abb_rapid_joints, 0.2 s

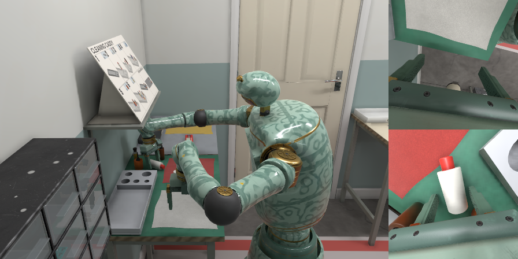R joints 92 33 -74 60 121 -118 -85, 641 -284 21, -12 5 -99, 50 87 -2, 62. L joints 116 54 -92 128 133 -110 20, 434 208 125, 0 -1 -100, -100 -1 0, 110. Torso joints 177. Base. Camera 362 1092 788, 4 -92 -39, -100 -4 -3
T_ROB_R: MoveAbsJ [92.0,33.2,-73.8,59.7,120.6,-117.8,-85.3], vmax, fine, tool0;
T_ROB_R: g_MoveTo 62.0;
T_ROB_L: MoveAbsJ [116.0,54.1,-92.5,128.0,133.4,-110.1,19.9], vmax, fine, tool0;
T_ROB_L: g_MoveTo 110.0;
Set_torso [177.1];
Set_base [0.0,0.0,0.0];

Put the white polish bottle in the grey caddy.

T_ROB_R: MoveAbsJ [91.7,34.2,-74.0,62.6,119.2,-116.8,-84.0], vmax, fine, tool0;
Set_base [-0.1,0.0,0.0];
